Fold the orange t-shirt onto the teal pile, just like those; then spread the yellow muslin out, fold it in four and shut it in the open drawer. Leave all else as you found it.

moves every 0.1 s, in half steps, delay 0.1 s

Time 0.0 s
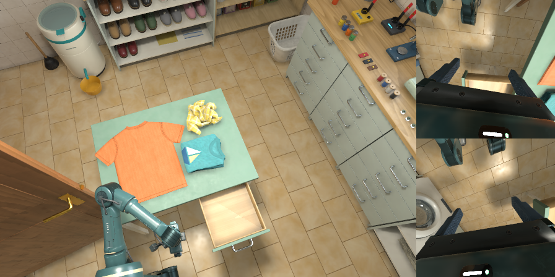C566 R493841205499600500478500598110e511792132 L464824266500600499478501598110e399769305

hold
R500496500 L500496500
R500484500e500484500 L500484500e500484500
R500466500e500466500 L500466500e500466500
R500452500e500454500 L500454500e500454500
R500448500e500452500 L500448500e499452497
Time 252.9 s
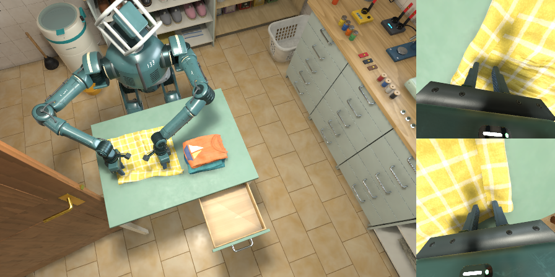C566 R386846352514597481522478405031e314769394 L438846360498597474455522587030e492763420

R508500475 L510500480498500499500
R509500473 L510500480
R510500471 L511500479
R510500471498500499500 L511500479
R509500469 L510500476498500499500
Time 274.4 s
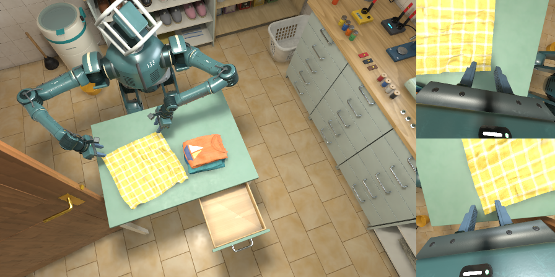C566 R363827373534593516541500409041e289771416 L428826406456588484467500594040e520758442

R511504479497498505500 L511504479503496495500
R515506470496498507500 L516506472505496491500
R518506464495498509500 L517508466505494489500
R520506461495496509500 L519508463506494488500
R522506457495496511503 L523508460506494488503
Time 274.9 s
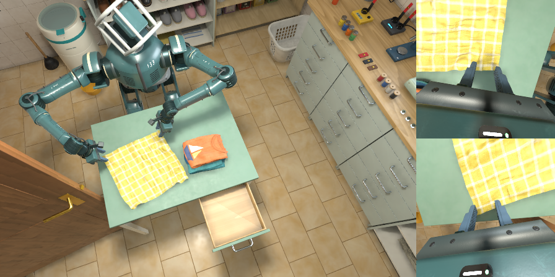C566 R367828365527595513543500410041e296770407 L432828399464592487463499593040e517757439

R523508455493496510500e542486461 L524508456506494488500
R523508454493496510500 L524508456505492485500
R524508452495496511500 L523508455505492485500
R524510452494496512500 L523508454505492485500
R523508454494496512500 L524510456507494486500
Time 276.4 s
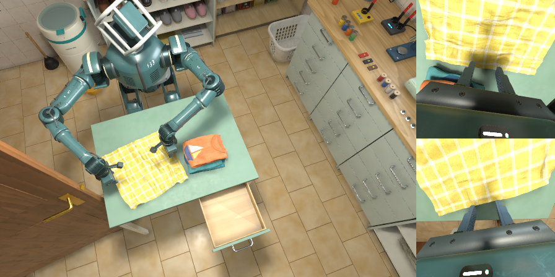C566 R380833340506600504550500414044e323767389 L445833375491599495452500587046e503757427

R504524497499502502500 L502524501501500498500
R506536496 L502536501
R505540498499502502500 L502540501501500498500
R503542499 L502542501
R503540499 L502540501501500498500
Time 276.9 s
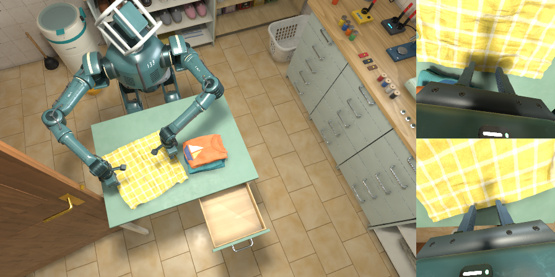C566 R381842339505600503549500413044e325771388 L446842375492600495452500587046e503761426

R503536499 L502536501
R500530500e505504498 L500530500
R498520499e503502499 L500520500
R500512500 L500512500
R500508500 L498506499500500500497
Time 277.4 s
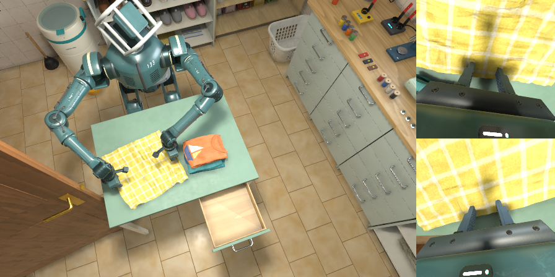C566 R381849339505600503549500413044e326773388 L446849375493600496452500587046e502765425

R500506500 L500506500500500500509
R500504500 L500504500500500500490
R500504500499502502496 L500504500500498500504
L500504500500500500510
R500504500500500500500
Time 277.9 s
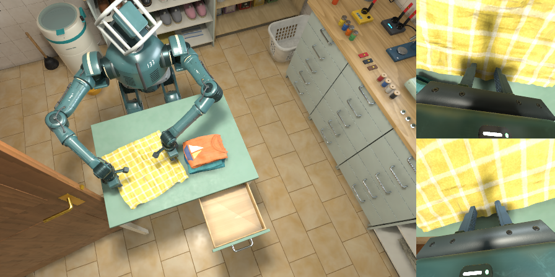C566 R381849339504600503548500412040e327774388 L446849375493600496451500587048e501765424

L500504500500500500490
L500504500500500500490
hold
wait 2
R500504500500500500494 L500504500500500500494
hold
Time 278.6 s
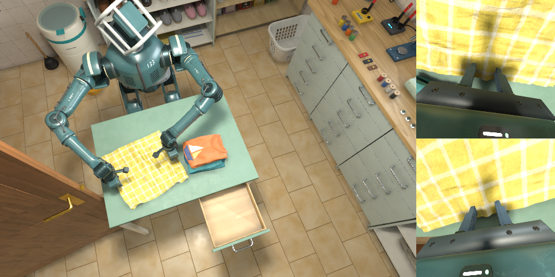C566 R381849339504600503549500413040e327774388 L446849375493600496452500587040e501765424

hold
hold
R500504500500500500495 L502504501500500500495
hold
L500504500
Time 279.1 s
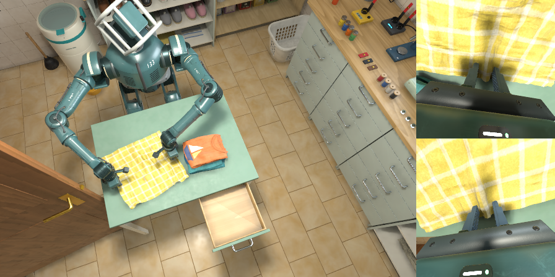C566 R381849339504600503548500412030e327774388 L446849375492600496451500587030e502765424

hold
R500504500500498500495 L500504500500500500495
hold
hold
hold
R498504499500500500494 L500504500500500500494
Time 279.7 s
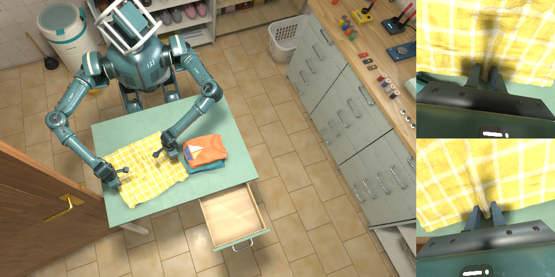C566 R382849339504600503549500413025e327774388 L446849375492600496451500587025e502765424

hold
hold
R500504500
R500504500500500500496 L500504500500500500496
hold
hold
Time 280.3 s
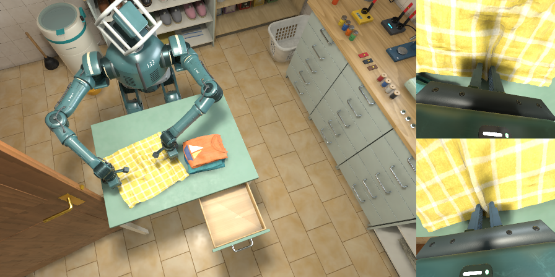C566 R382849339504600503549500413016e327774388 L446849375492600495452500587016e502765424

hold
R498504499500500500492 L502504501500500500492
R500504500500500500492 L502504501500500500492
hold
L500504500500500500495
hold
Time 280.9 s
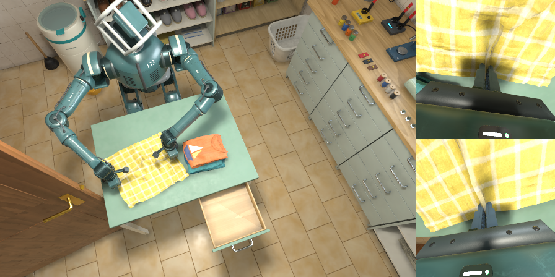C566 R381849339504600502549500413006e327774388 L446849375492600495452500587003e502765425

hold
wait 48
R500498500 L500496500
R500490500 L500490500
R500482500501500498495 L500482500
R500478500 L500478500
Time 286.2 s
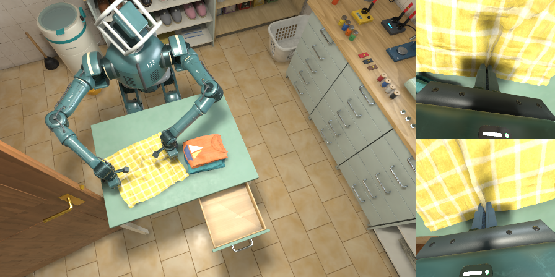C566 R382848339504600503549500413005e326773388 L446848375492600495452500587003e502764425

R498476499 L501476498
R500474500 L501474498
R500472500 L501472498
R500470500 L501468498
R500466500 L502466496
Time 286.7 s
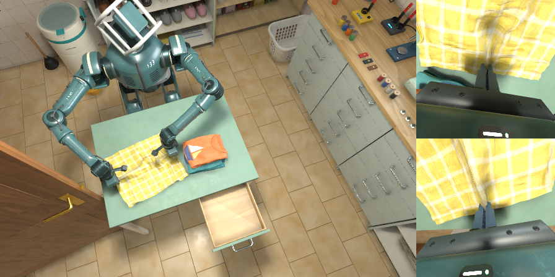C566 R381841339505600503549500413003e325770388 L446841375492600495451500587003e503761426

R502464501499502497500 L502466496500502500500e501478507
R502464501499504497500 L502464496499504502500
R500462500500506496500 L502462496496504503500
R499460502501506494500 L503460495496506503500
R498460504499506493500 L503460495496506503500
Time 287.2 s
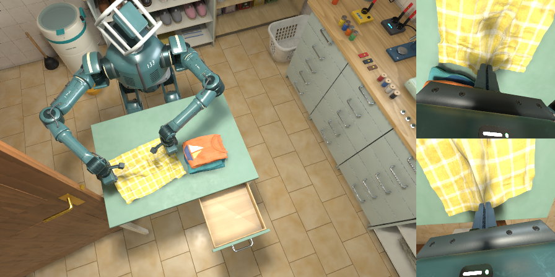C566 R382831339507600502546499411003e323766390 L446831374491599494454501589003e504756428

R499460502498504495500 L504458493495506502500
R499460502500504496500 L505458494495506502500
R499460502501506494500e492480507 L505460491496506503500
R498460504499506493500 L505460491496506503500
R500460504498506495500 L505460491496506503500
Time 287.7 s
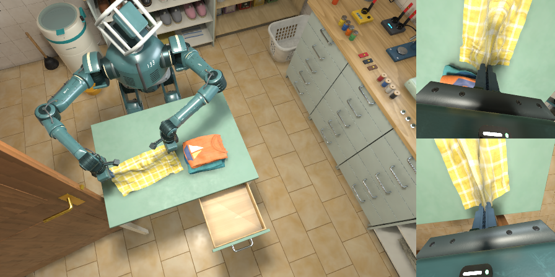C566 R381820340513599501541496409003e319762392 L447820372488599491459504591003e506752431

R500462504500506496500 L507462490495506502500
R500462504501506494500 L507464490495506502500
R498464504501504494500 L506466492496506503500
R498466504498504495500 L505468491496504503500
R498468504498504495500 L505470489496504503500
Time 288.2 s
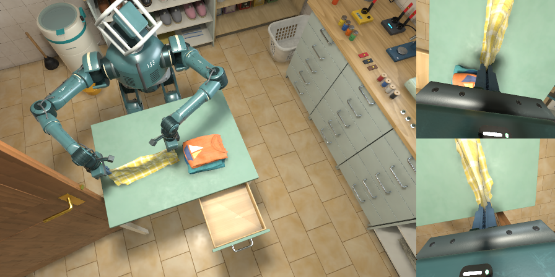C566 R381810341518598500537493407003e317759394 L449810369485598487464506593003e507750433

R500472504500504496500 L507470490497504501500
R500474504500504496500 L506474492497504501500
R501476503 L504478493497504501500
R499480502501502498500 L504480493
R499490502501502498500 L503488495499502502500
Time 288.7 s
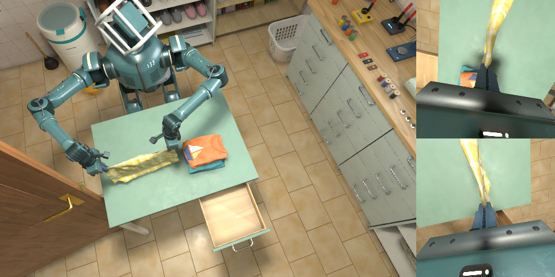C566 R381802342522598499534491406003e315757395 L450802367484598485467508594003e507748434

hold
hold
hold
R500500500
hold
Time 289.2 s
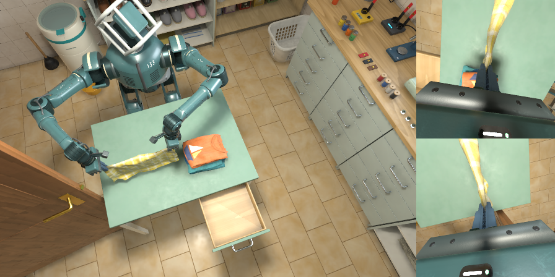C566 R381802342523597499533492406003e315757395 L451801366483597485467508594003e507748434

hold
hold
hold
hold
hold
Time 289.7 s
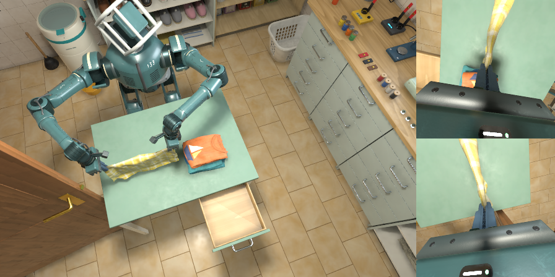C566 R381802342523597499533492406003e315757395 L451802366483597485467508594003e507748434

hold
hold
hold
hold
hold
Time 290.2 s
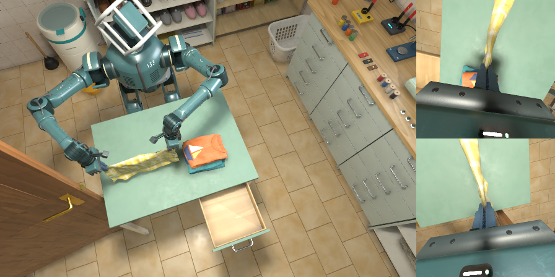C566 R381802342523597499533492406003e315757395 L451802366483597485467508594003e507748434

hold
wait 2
R498506508498500499500 L500506509498500499500
R495512515499500497500 L498512517497500501500e512494513
R493516519499500497500 L496516521496500503500
R494518521500500496500 L495518522
